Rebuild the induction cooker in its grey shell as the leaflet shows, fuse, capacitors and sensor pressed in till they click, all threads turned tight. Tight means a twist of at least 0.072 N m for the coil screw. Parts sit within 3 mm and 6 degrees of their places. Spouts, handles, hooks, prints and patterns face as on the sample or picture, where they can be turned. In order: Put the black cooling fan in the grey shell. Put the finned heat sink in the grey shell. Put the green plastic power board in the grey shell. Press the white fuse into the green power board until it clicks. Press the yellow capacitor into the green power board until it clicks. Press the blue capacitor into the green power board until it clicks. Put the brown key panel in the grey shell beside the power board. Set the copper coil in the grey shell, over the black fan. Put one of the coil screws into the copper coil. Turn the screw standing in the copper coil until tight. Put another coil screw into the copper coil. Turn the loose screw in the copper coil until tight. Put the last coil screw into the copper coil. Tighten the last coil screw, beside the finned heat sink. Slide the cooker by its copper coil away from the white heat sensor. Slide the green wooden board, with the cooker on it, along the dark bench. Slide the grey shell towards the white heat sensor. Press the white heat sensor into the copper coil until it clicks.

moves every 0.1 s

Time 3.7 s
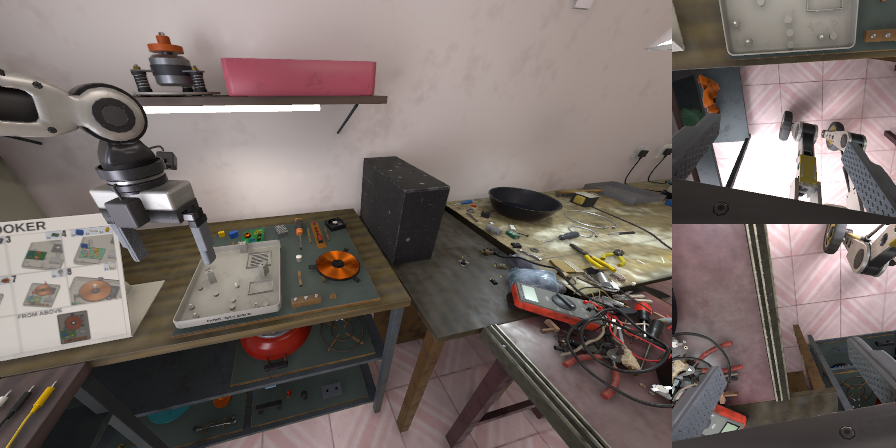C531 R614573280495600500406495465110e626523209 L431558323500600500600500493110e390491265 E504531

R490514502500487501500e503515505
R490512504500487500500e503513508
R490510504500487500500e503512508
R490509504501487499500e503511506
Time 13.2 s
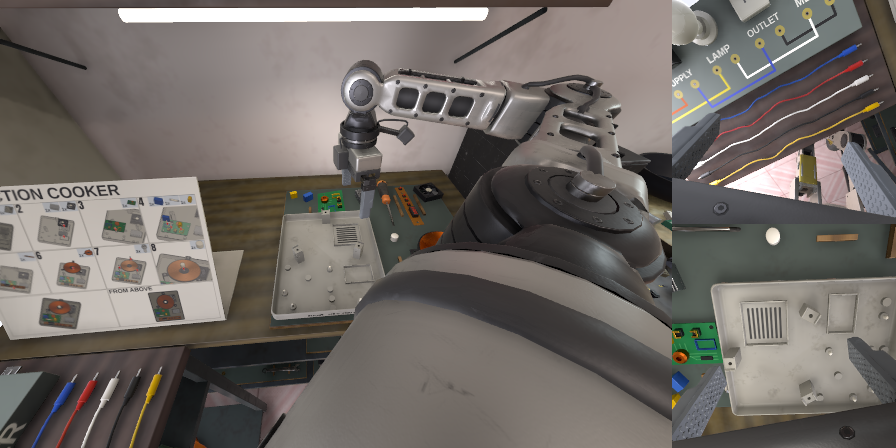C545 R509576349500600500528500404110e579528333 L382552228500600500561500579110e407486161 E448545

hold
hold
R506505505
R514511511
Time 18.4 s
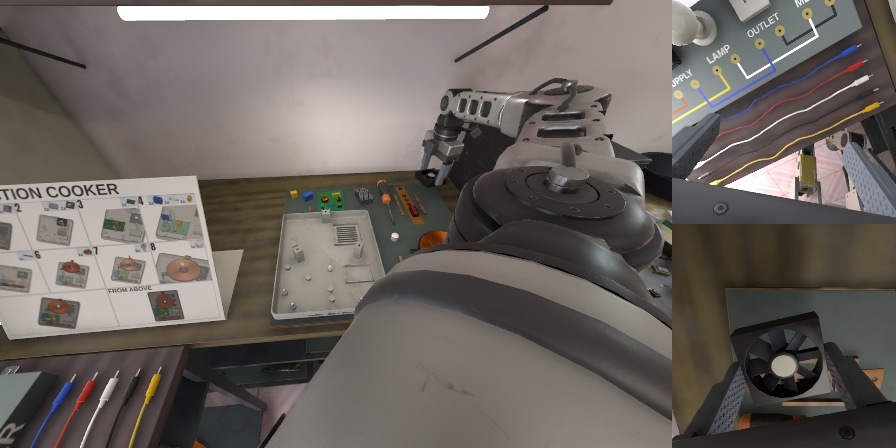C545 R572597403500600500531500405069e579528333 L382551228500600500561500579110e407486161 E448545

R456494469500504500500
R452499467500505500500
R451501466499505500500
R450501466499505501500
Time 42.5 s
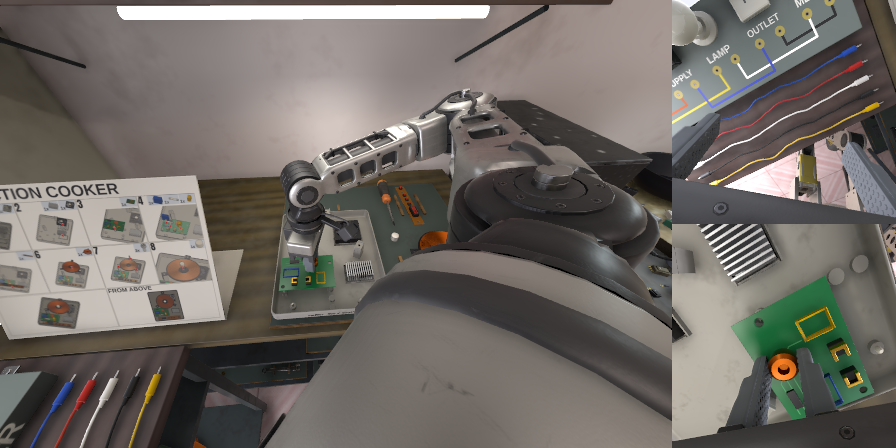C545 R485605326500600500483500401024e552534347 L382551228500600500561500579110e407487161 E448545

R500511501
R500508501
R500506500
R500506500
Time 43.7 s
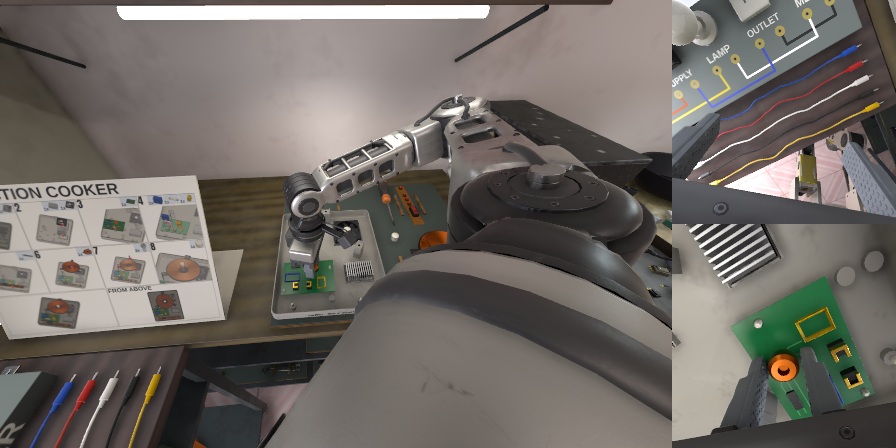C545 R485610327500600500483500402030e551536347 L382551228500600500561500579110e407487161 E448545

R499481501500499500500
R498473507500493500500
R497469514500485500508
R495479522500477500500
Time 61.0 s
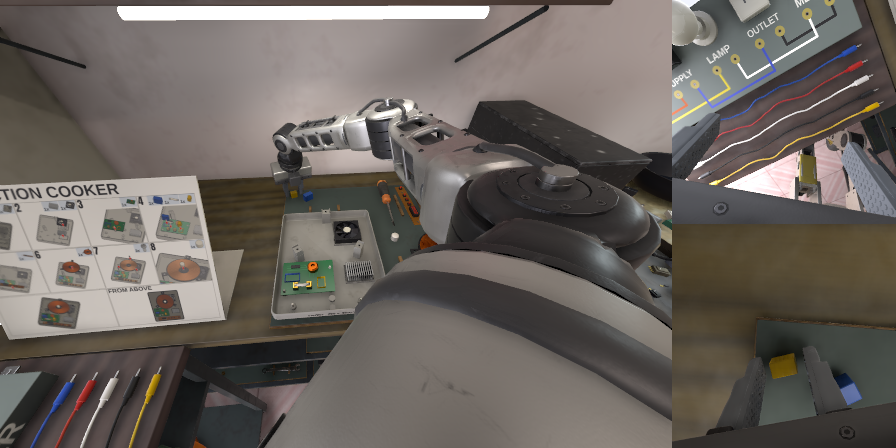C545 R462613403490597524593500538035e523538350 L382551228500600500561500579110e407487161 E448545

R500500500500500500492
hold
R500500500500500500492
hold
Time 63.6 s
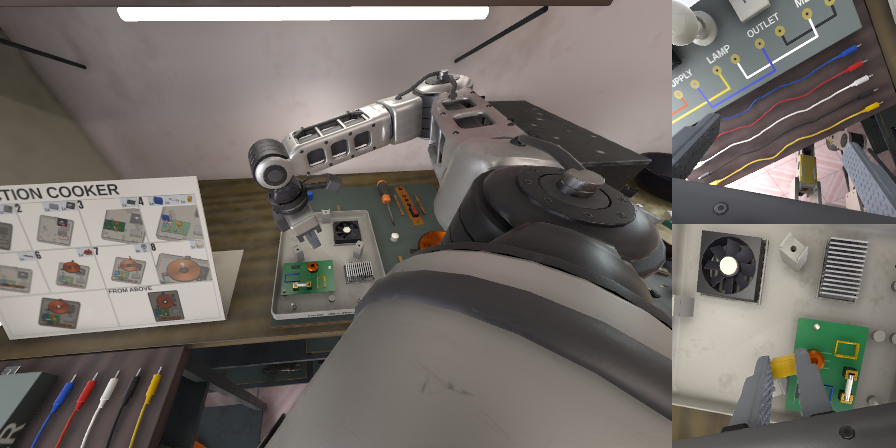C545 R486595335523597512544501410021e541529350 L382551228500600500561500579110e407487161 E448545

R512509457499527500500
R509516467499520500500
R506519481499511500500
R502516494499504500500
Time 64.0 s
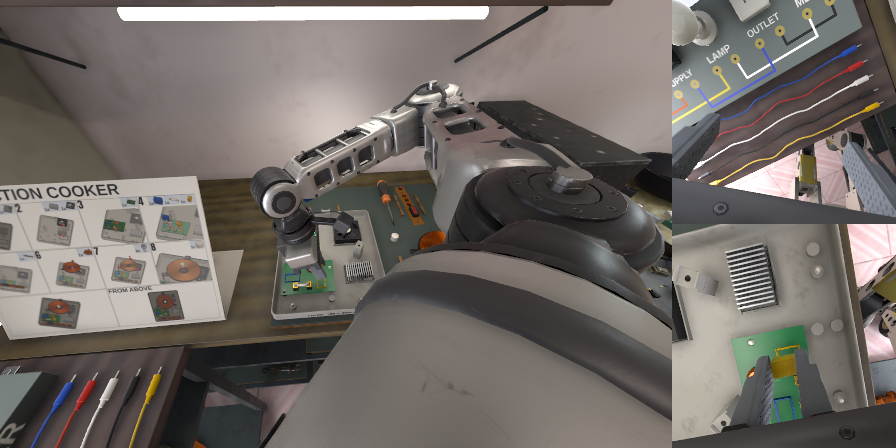C545 R491600318526597503511500401021e539532350 L382551228500600500561500579110e407487161 E448545

R500509500500501500500
hold
hold
hold
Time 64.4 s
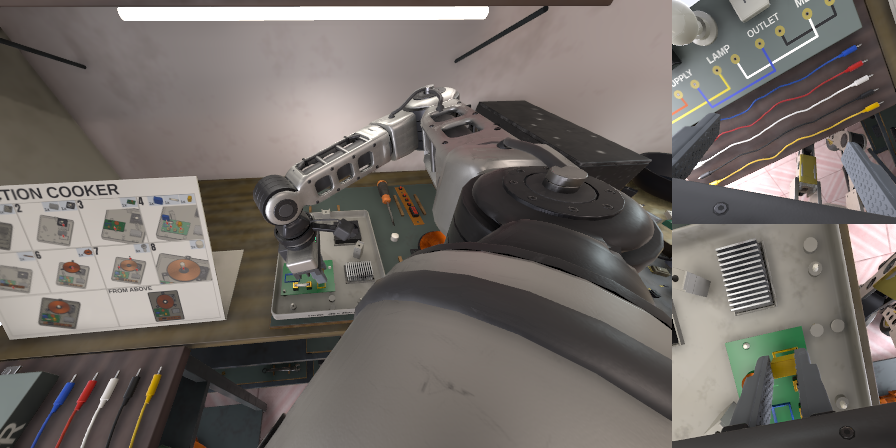C545 R491603318526597503509500400021e539533350 L382551228500600500561500579110e407487161 E448545

R500505500
R500510500
R500511500
R499509500
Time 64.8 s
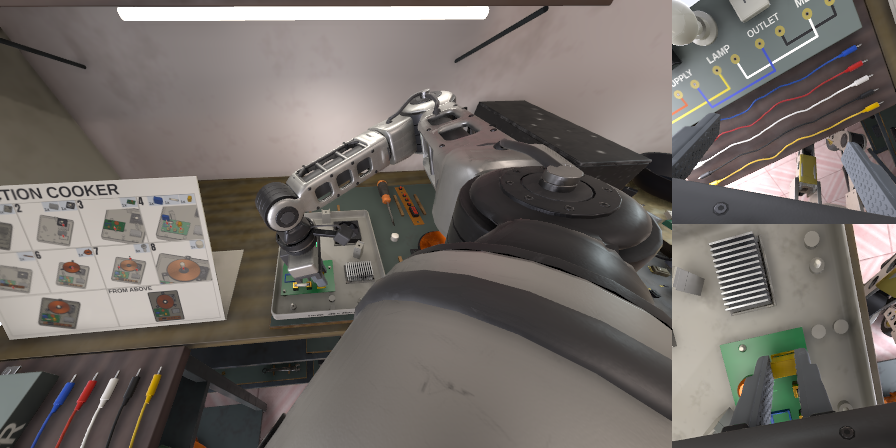C545 R491607318526597503509500400021e538535350 L382551228500600500561500579110e407487161 E448545

R499507500
R500505500
hold
hold
R500505500
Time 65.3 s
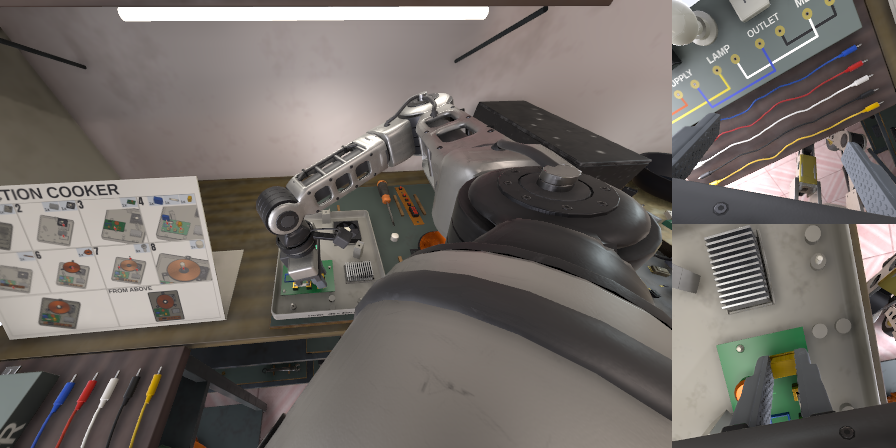C545 R491608318526597503509500400021e538536350 L382551228500600500561500579110e407487161 E448545

R501508500
R501511500
R501514500
R501515500
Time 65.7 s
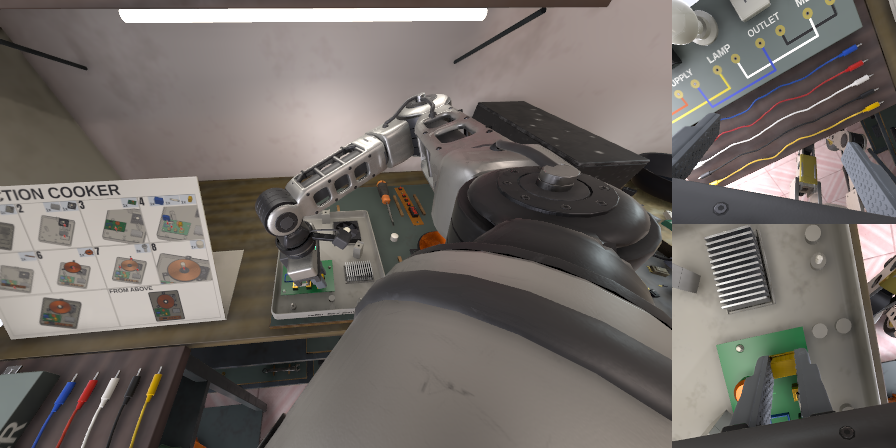C545 R491609318526596504509501400021e537536350 L382552228500600500561500579110e407487161 E448545

Re500503500
R501514500
hold
R501513500499500501490
R501507500
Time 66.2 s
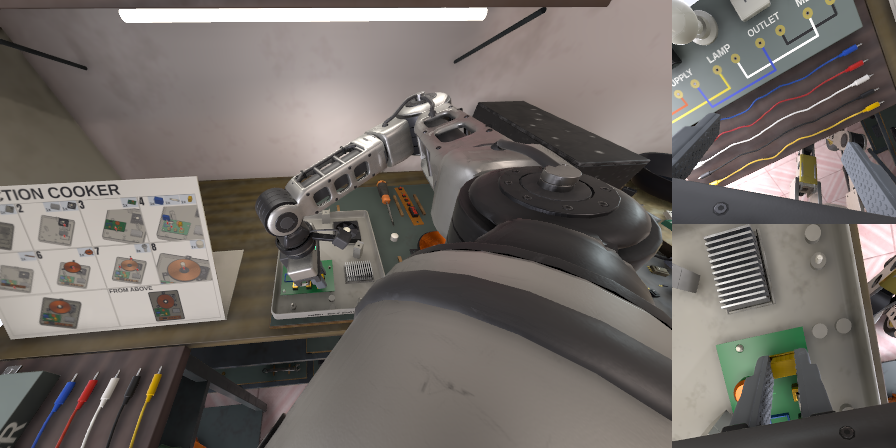C545 R491609318526596504509501400021e537535350 L382552228500600500561500579110e407487161 E448545

R501502500499500501510
R501500500499500500506
hold
hold
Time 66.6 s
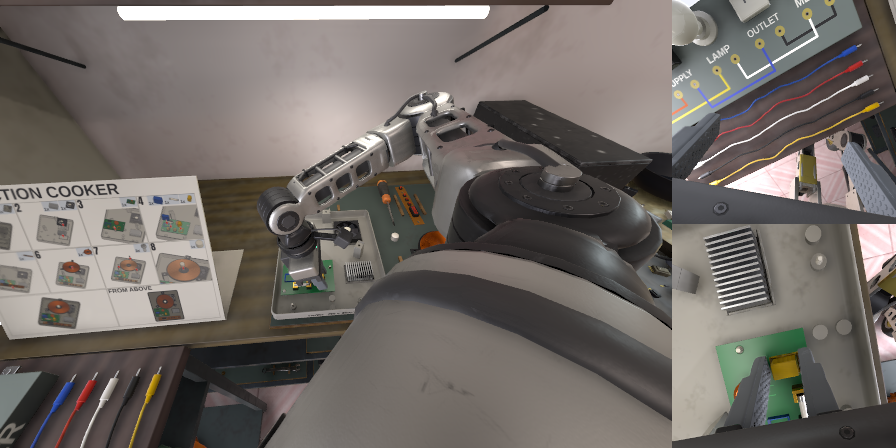C545 R491608318526597503509500400026e538535350 L382551228500600500561500579110e407487161 E448545

R499498500
R500491500
R499483502500501501500
R497477515500505502500
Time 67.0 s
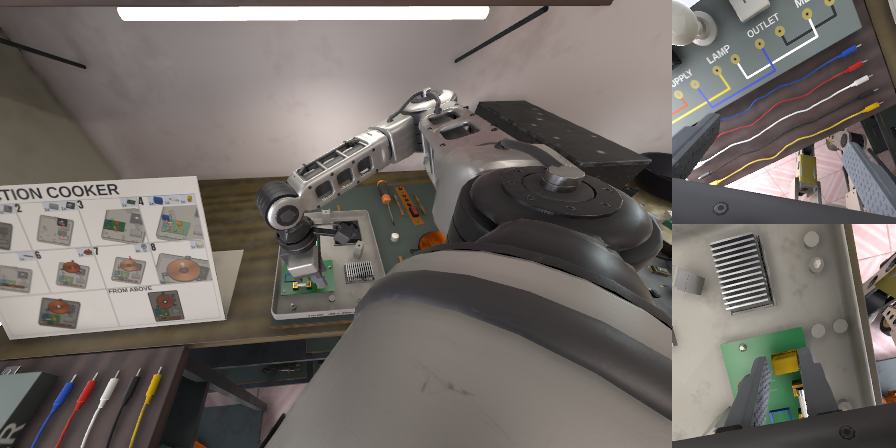C545 R491605318525597502509500400026e539534350 L382551228500600500561500579110e407487161 E448545

R494476530500510502516
R491485544500516504500
R490496553500520505500
R489500558501521505500
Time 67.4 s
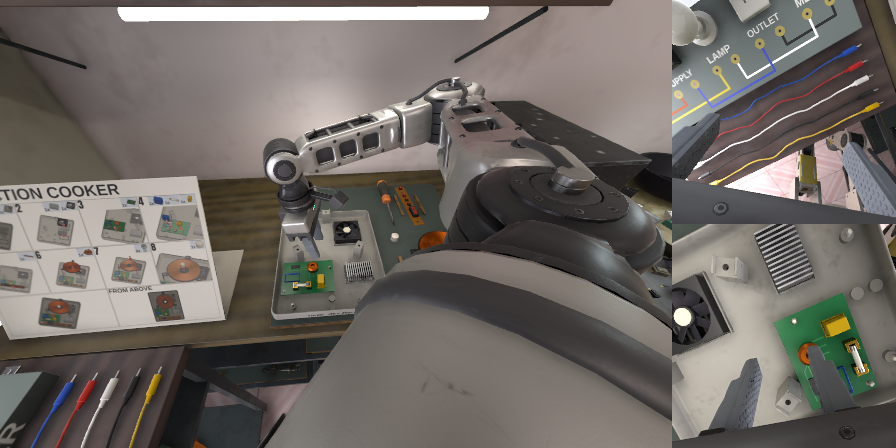C545 R488598333520598498490500400042e547531349 L382551228500600500561500579110e407487161 E448545

R488501559502520505500e502496500
R488501559502520505500
R488501559503521505500
R488501559503521505500
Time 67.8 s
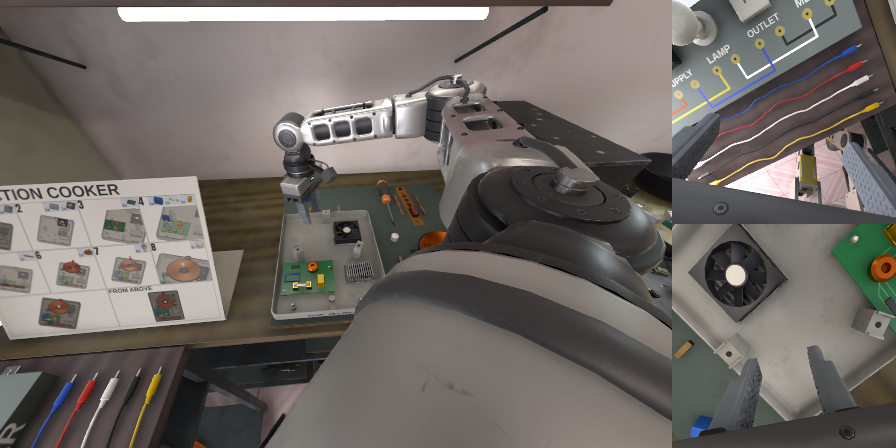C545 R482598362511599494456500410042e545530349 L382551228500600500561500579110e407487161 E448545

R488501559503521505500
R488501560504521504500
R488502558505520504500
R490509549504517503500
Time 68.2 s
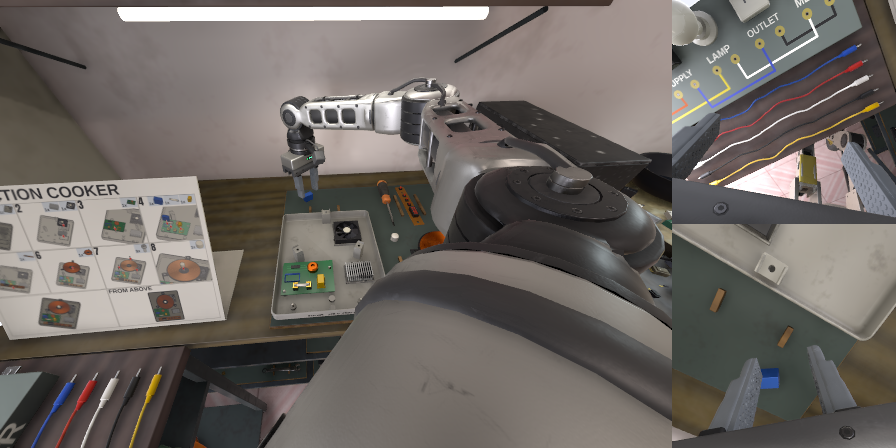C545 R477598388502600497430499429042e535532350 L382551228500600500561500579110e407487161 E448545

R492516538504513502500
R495518521503507501500
R498516507e490504500
R499510501
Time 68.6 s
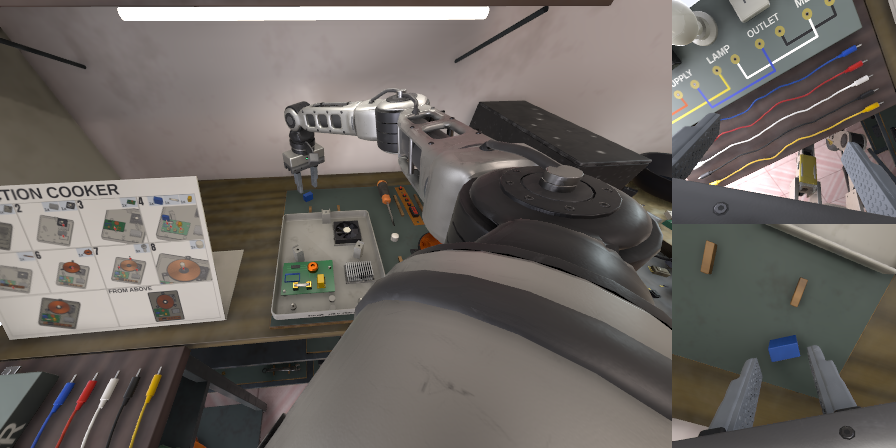C545 R475605398500600499422500438042e526535350 L382551228500600500561500579110e407487161 E448545

hold
hold
hold
R499509500
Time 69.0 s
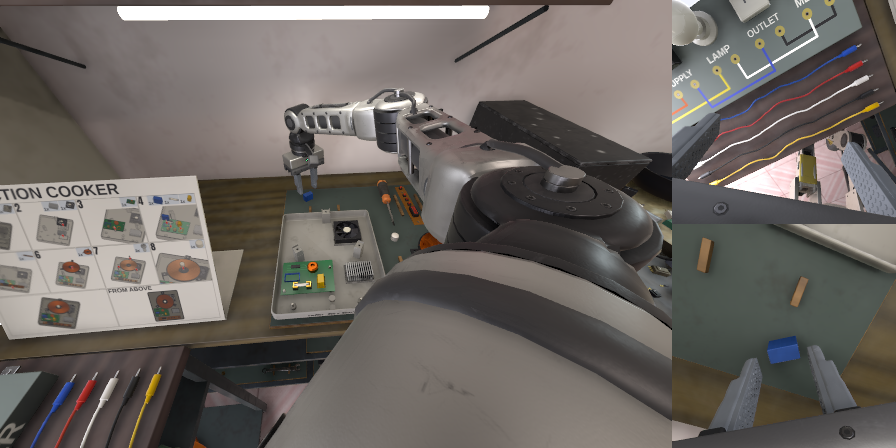C545 R475605398500600500422500438042e526535350 L382551228500600500561500579110e407487161 E448545

R499518501500501500500
R499519501
R500514500
R500507500
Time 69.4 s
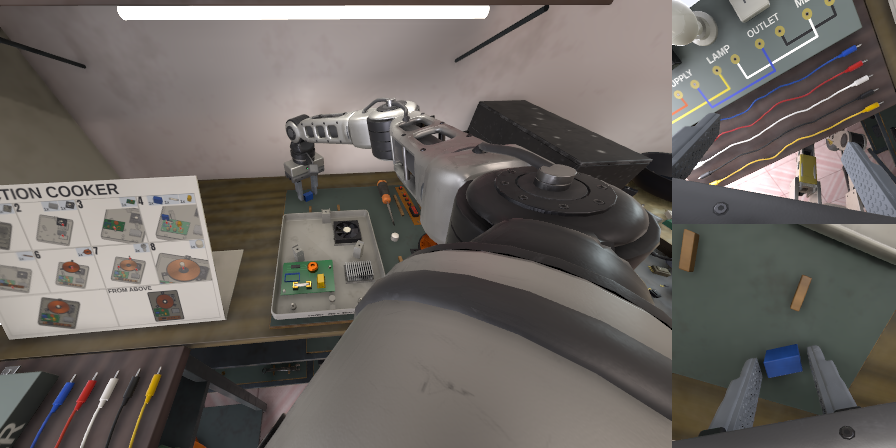C545 R475612399500600500421500438042e524538349 L382551228500600500561500579110e407487161 E448545

hold
R500500500
R500500500500500500492
R500500500
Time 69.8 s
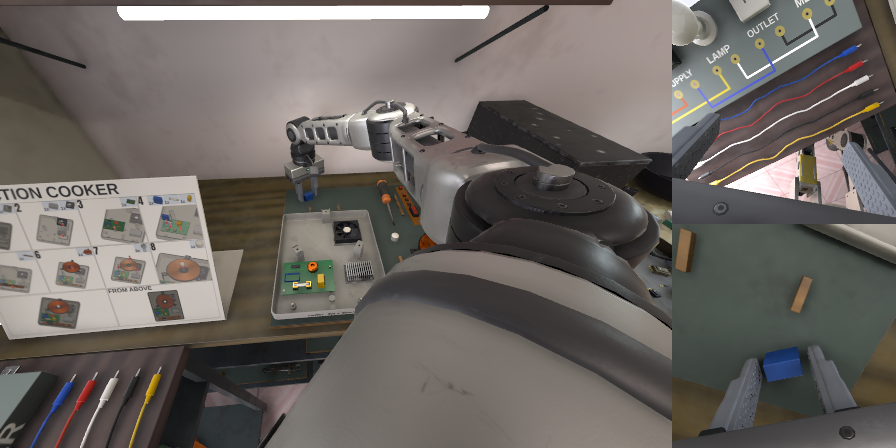C545 R475613399500600500421500438042e524539349 L382551228500600500561500579110e407487161 E448545

hold
R500500500500500500492
hold
R500500500500500500492
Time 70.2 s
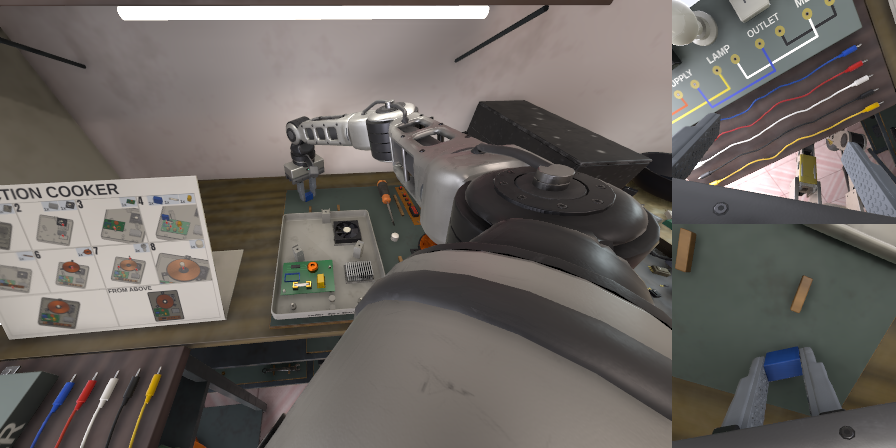C545 R475613399500600500421500438029e524539349 L382551228500600500561500579110e407487161 E448545

hold
hold
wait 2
R500491500
R500479499
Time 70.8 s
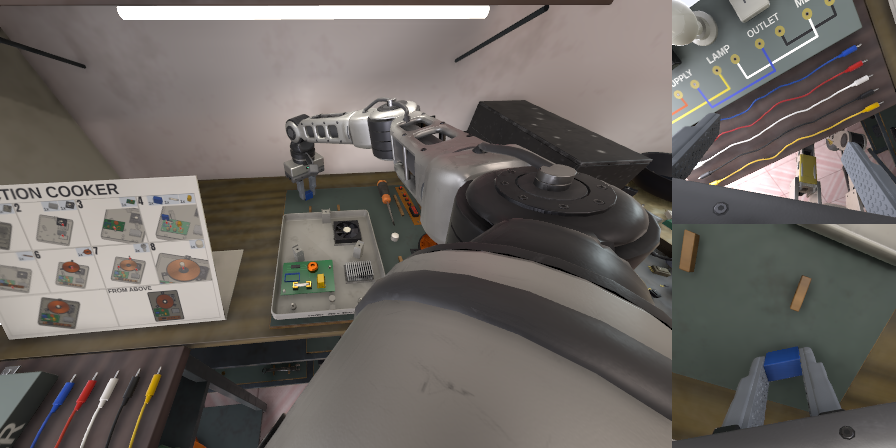C545 R475612399500600500421500438029e524538349 L382551228500600500561500579110e407487161 E448545

R500465495500501500500
R500457487500503500500
R499468468500507500500e529481501
R499486451500510500500
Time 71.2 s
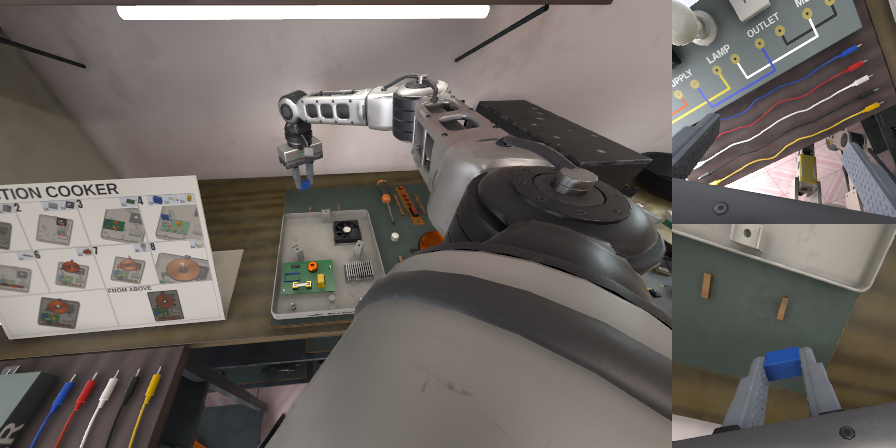C545 R474596389500600501417500444029e533530351 L382551228500600500561500579110e407486161 E448545

R499497442499512500500
R498500439498513500500
R498500438499513500500
R499501438499513500500
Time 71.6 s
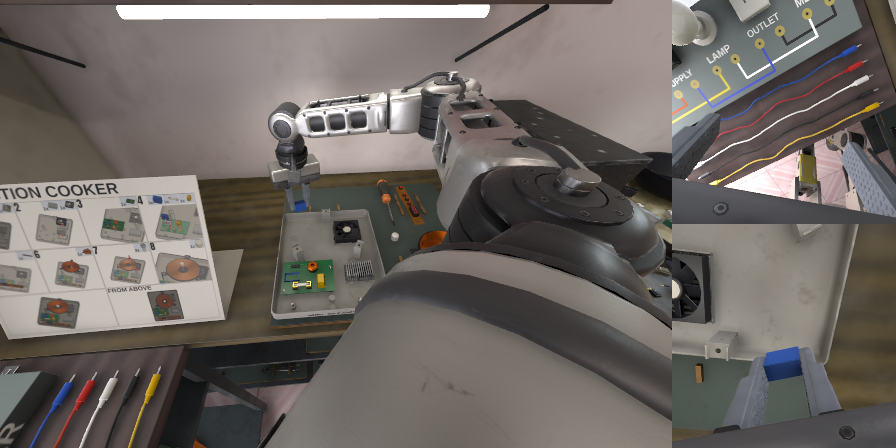C545 R474595362500600501408500461029e544529349 L382551228500600500561500579110e407487161 E448545

R499501439499513500500
R498501438499513500500e499497501
R498501438499513500500e494497501
R498501440499513500500
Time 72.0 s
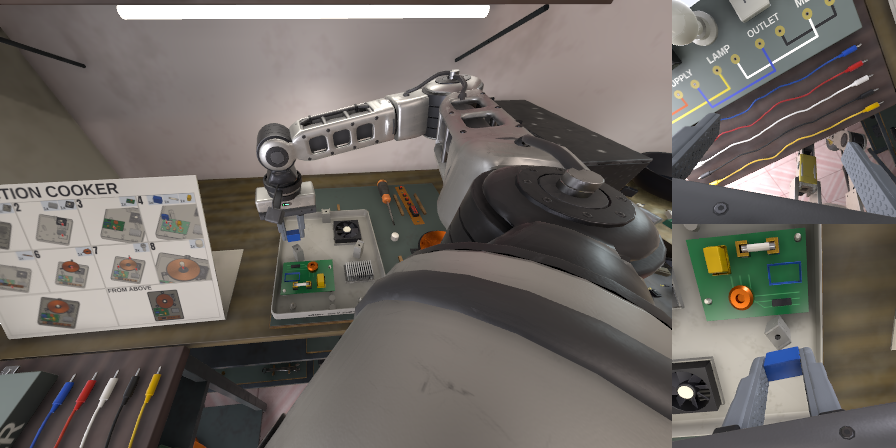C545 R474595335499600501402500480029e544529349 L382551228500600500561500579110e407487161 E448545

R498508448499511500500
R498516459499508500500
R499518475499505500500
R500516491
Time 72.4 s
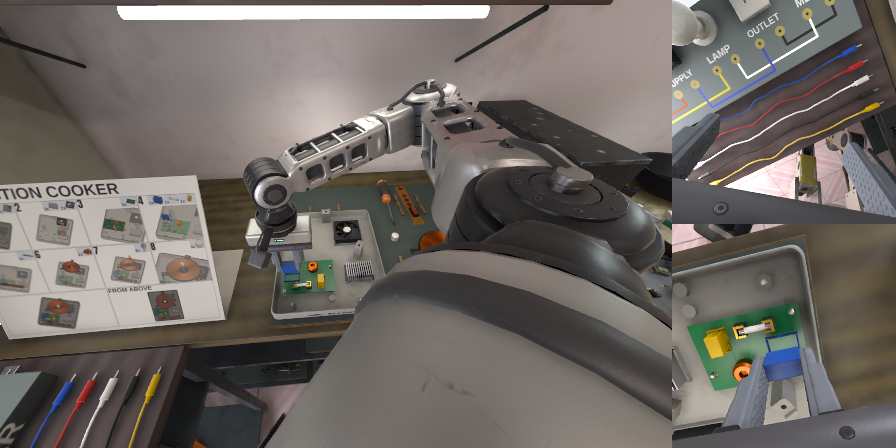C545 R473601320500600500400500490029e538532350 L382551228500600500561500579110e407487161 E448545

R500510498
hold
hold
hold
R500505502
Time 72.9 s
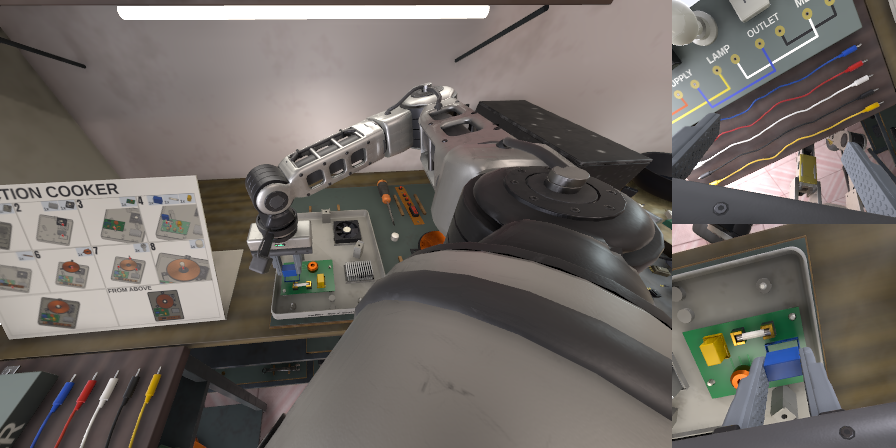C545 R473603320499600500400499490029e537533350 L382551228500600500561500579110e407487161 E448545

R501510502
R501511501
R500509500
R500507500
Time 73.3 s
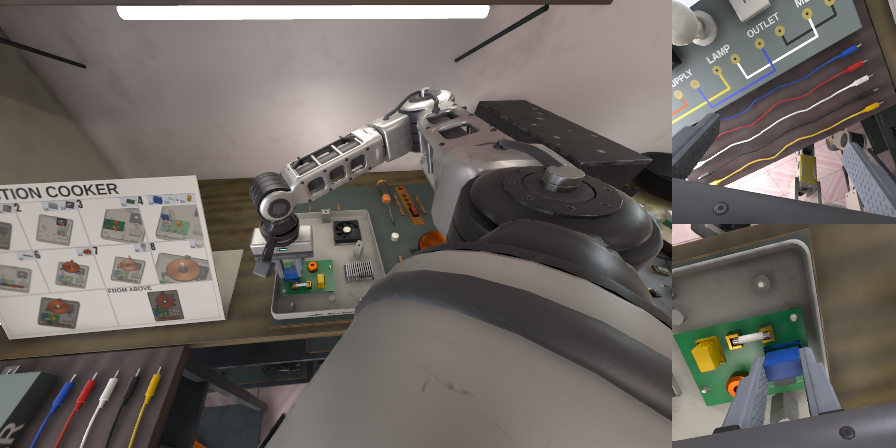C545 R473607321499600500400499490029e537534350 L382551228500600500561500579110e407487161 E448545

R500505500
hold
hold
R500505500
R500508500
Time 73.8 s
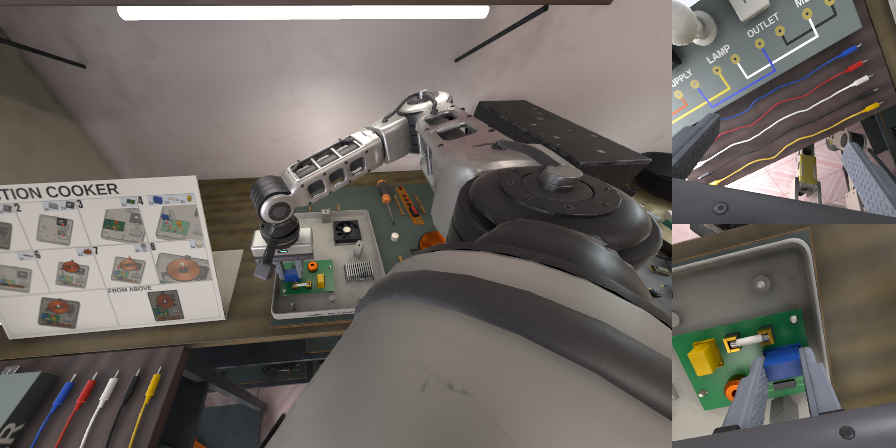C545 R473608321499600500400499490029e537535350 L382551228500600500561500579110e407487161 E448545

R500511500
R500514500
R500515500
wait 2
R501517500
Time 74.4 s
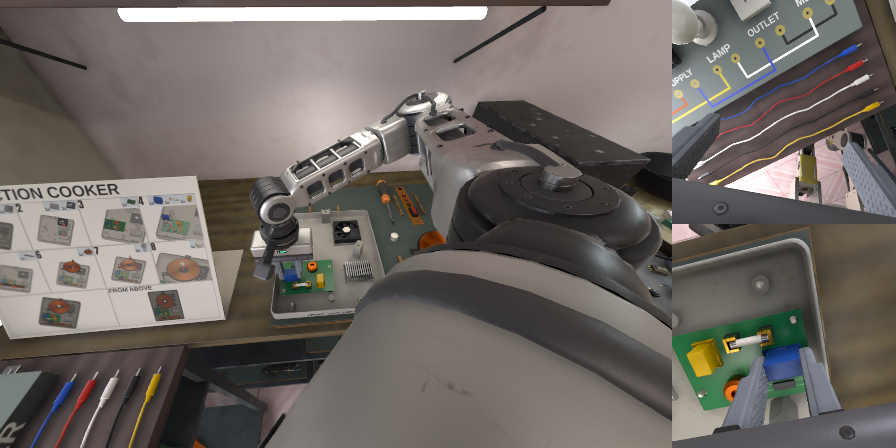C545 R473609321499600501400499490029e536535351 L382551228500600500561500579110e407487161 E448545

R501519500
hold
R500519500
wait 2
R500510500499501500490
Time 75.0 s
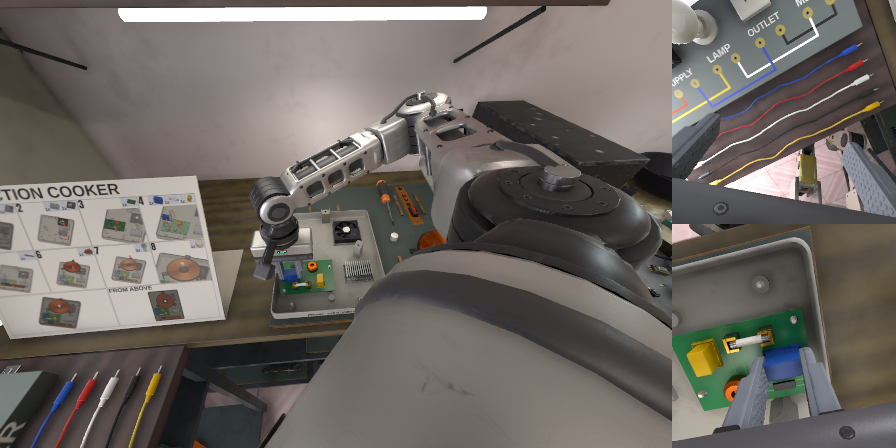C545 R473609322500600500400500490029e536535351 L382551228500600500561500579110e407487161 E448545

R500502500499501499510
R500500500500500500506
R500497500
R501488500
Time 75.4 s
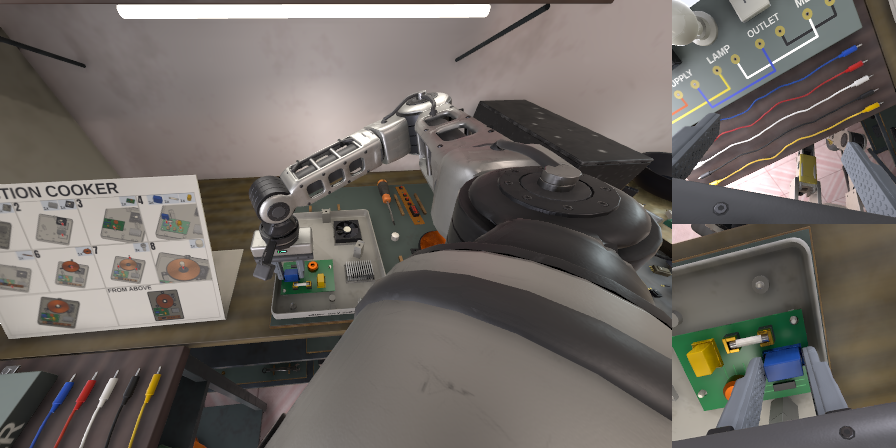C545 R473608321500600500400500490035e537535350 L382551228500600500561500579110e407487161 E448545

R501480502500499500500
R506475515500491500500e514485499
R513475530500481500511
R520484543500473500500
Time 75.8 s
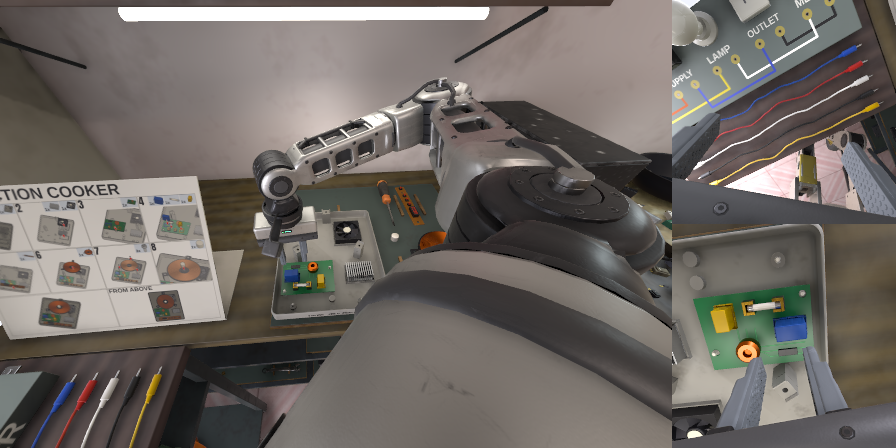C545 R476599328500600500403500476046e544530349 L382551228500600500561500579110e407487161 E448545

R523494551500468500500
R524498555500465500500
R525500555500464499500
R525500554500465499500
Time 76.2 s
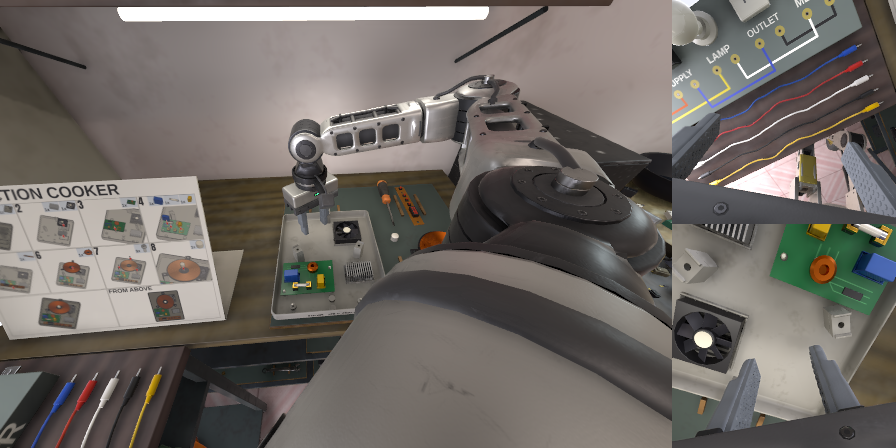C545 R486597351500600500427500432046e557529346 L382551228500600500561500579110e407487161 E448545

R525499554501465500500
R525499555501464500500
R525500555501464500500
R524500554501465500500
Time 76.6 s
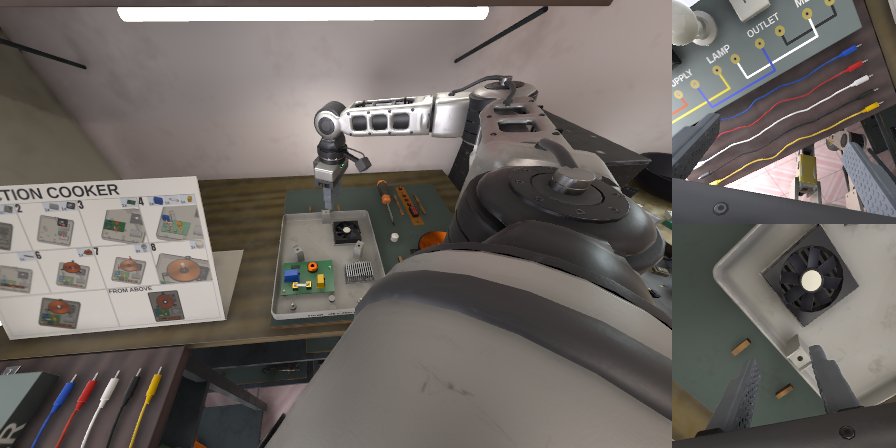C545 R497597375500600500471500404046e561529344 L382551228500600500561500579110e407487161 E448545

R524500553501465500500
R522499549501467500500e489498506
R518499543500472500500e486498506
R512500531501480500500e487500505
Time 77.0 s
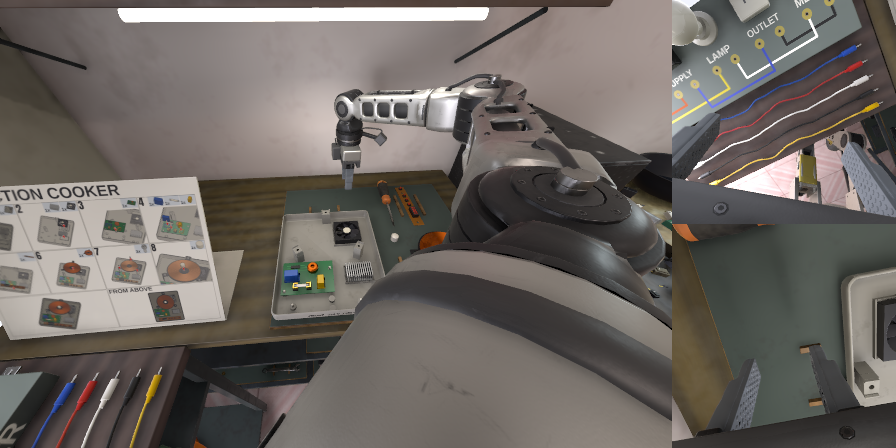C545 R506596394499600500513500401046e557529346 L382551228500600500561500579110e407487161 E448545

R507500519501487499500
R503500509501493499500
hold
hold
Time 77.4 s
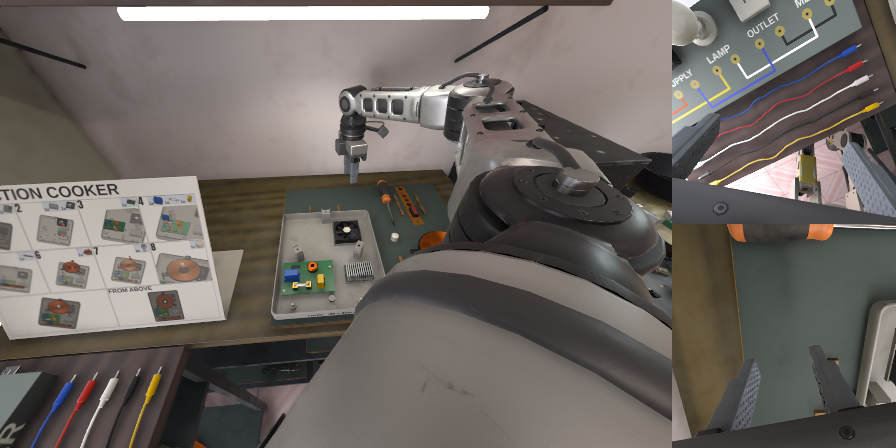C545 R509596402500600500530500405046e555529347 L382551228500600500561500579110e407487161 E448545

hold
B499500499
B490500490
B475501474
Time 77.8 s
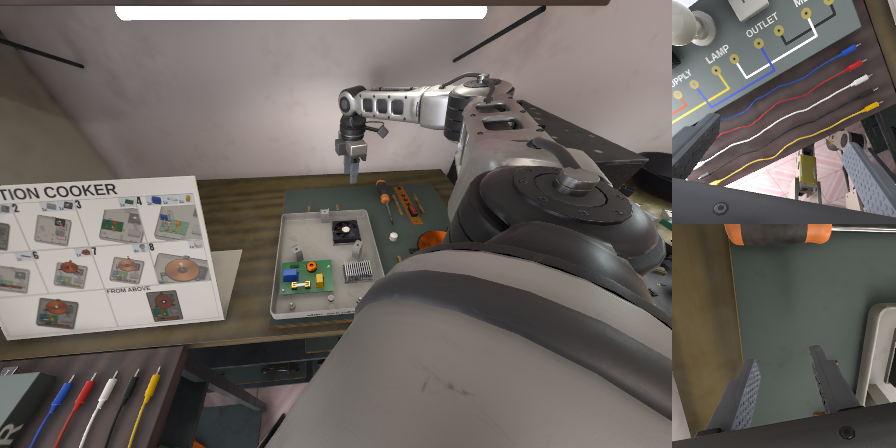C545 R509596402500600500530500405046e555529346 L382552228500600500561500579110e408487160 E448545

R504499499 B461501459
L503498500 B453502451
B455502453
B465501463
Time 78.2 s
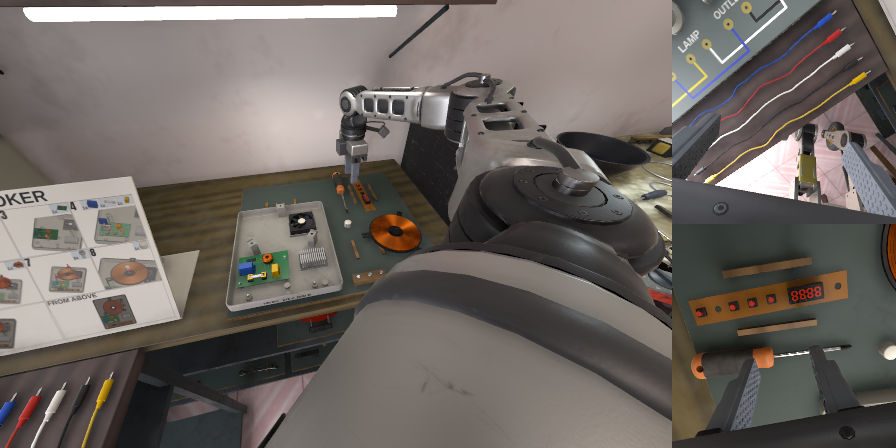C545 R510596402500600501530501405046e554529347 L382551228500600500561501579110e406486161 E448545

B481500480
L498501500
R496501501
hold
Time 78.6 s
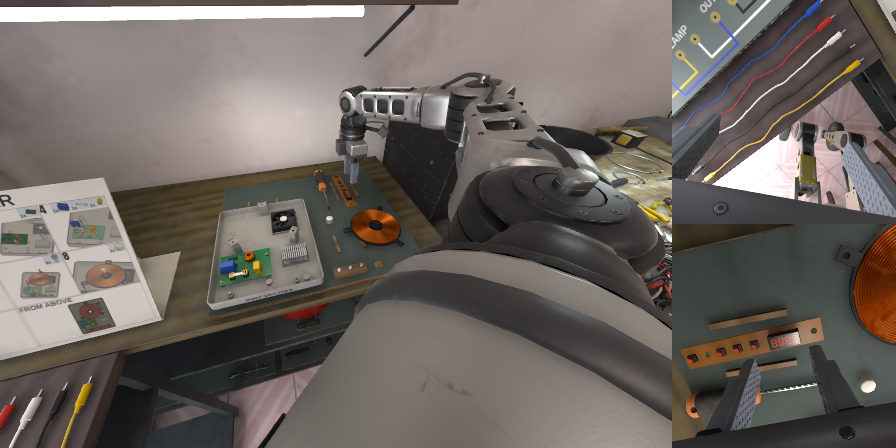C545 R509596402500600501530501405046e555529347 L382551228500600500561500579110e407487161 E448545

hold
L501500499
hold
hold
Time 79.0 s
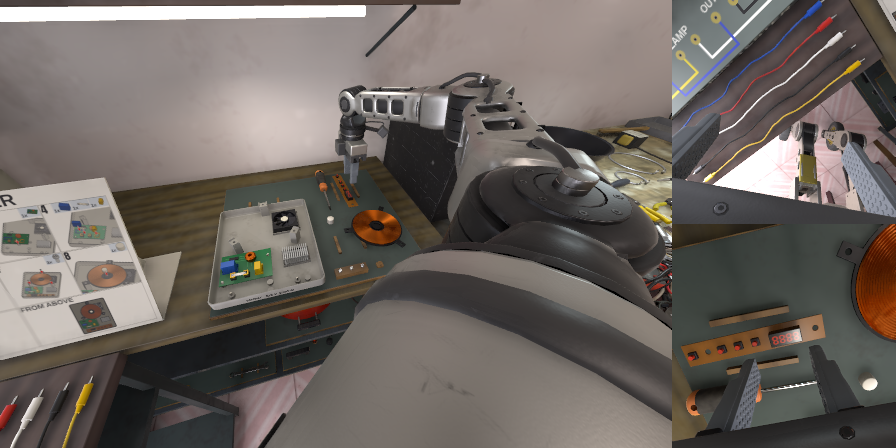C545 R509596402500600501530500405046e555529347 L382551228500600500561500579110e407487161 E448545

hold
R500509500
R499519499
R498526499
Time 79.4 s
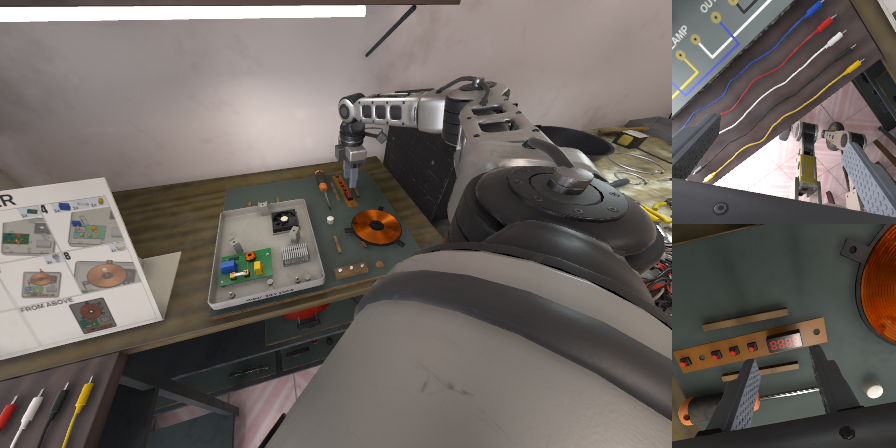C545 R509600402500600500530500405046e554530347 L382551228500600500561500579110e407487161 E448545

R498528499500499500500
R499526499
R500522500
R500517500
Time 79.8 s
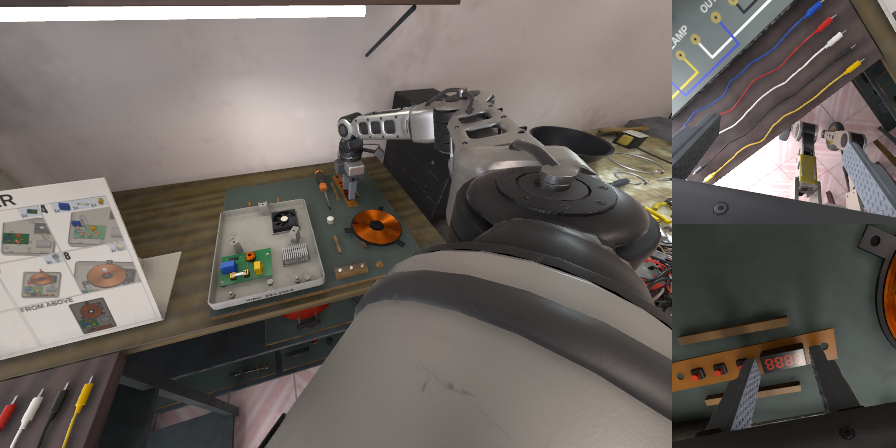C545 R509612401500600500531500405046e551534347 L382551228500600500561500579110e407487161 E448545

R500512500
R500506500
hold
hold
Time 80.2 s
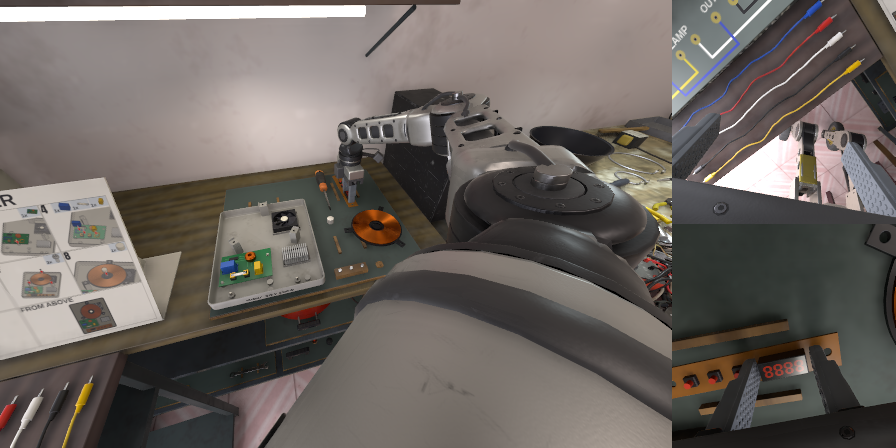C545 R509615401500600500531500405046e550535348 L382551228500600500561500579110e407487161 E448545

R500500500500500500496
hold
R500500500500500500496
hold
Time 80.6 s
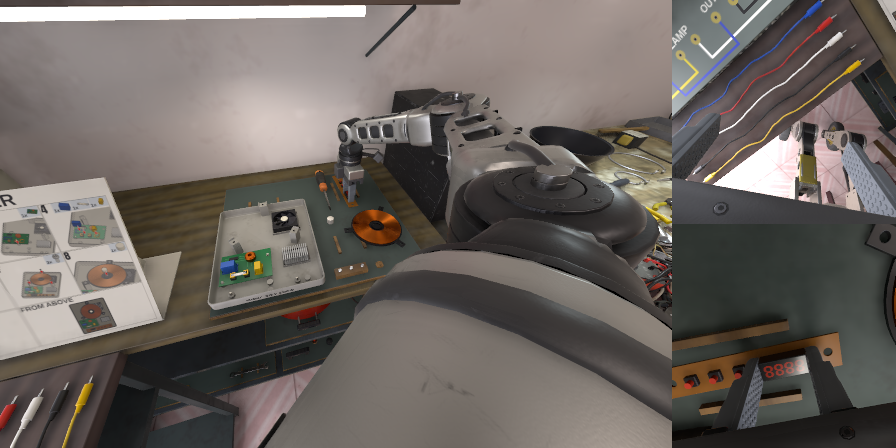C545 R509615401500600500531500405039e550535348 L382551228500600500561500579110e407487161 E448545

R500500500500500500496
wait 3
R500490500
R499479500
R497464496500502500500
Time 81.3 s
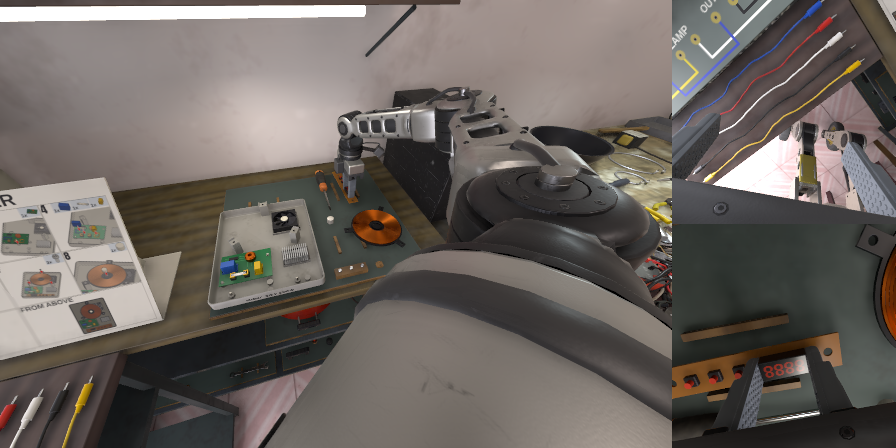C545 R508608401500600500530500405039e552533347 L382551228500600500561500579110e407487161 E448545

R493456488499506500500
R482468473500515500500
R471487458500523500500e509493498
R466497450499526500500
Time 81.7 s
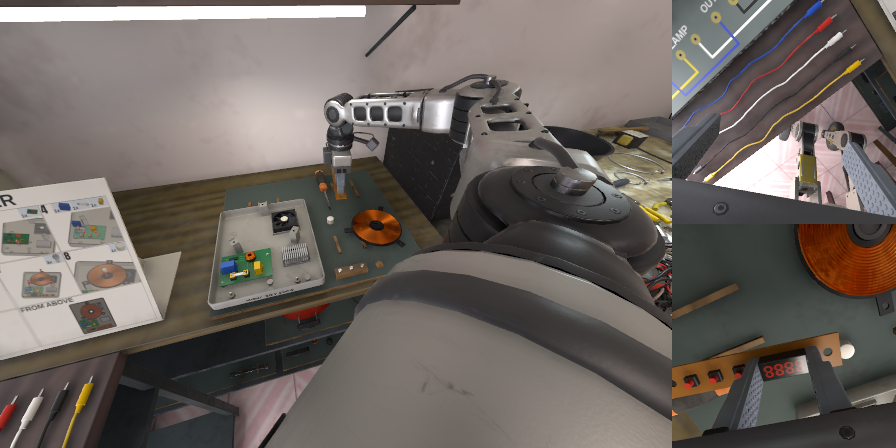C545 R501597390500600501510501400039e557529346 L382551228500600500561500579110e407487161 E448545

R465499449499527500500
R465501448499527500500
R465501448499527500500
R466500448499527500500
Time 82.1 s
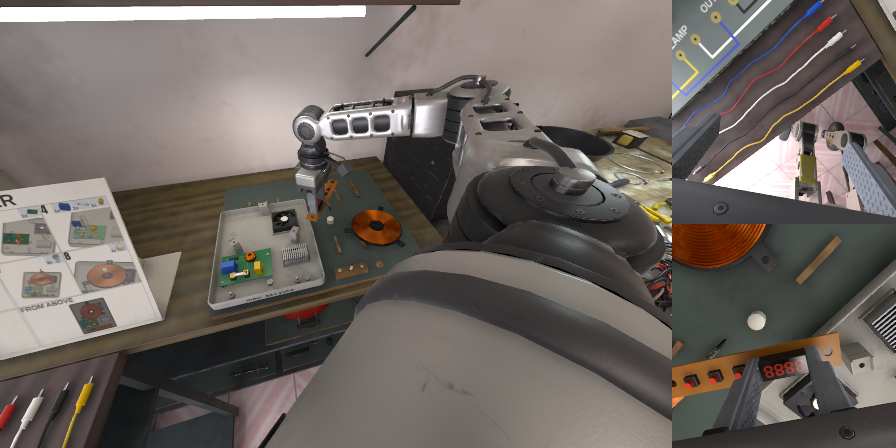C545 R484597364500600500465500406039e554530347 L382551228500600500561500579110e407487161 E448545

R466500449500528500500e478498507
R466500449500528501500e471496507
R466499449500528501500e468499506
R466500449499527500500
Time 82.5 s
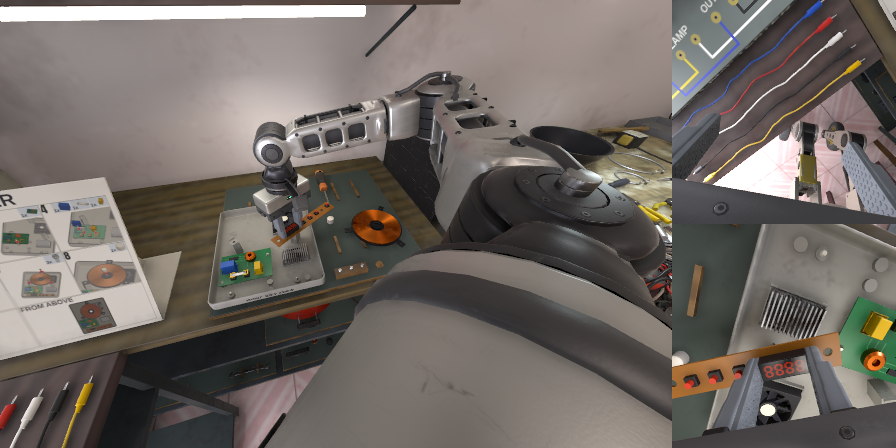C545 R469597342500600500430500429039e542529350 L382551228500600500561500579110e407487161 E448545

R466500449499527500500
R465500450500528500500
R467501451500527500500
R472508458499523501500e459504495
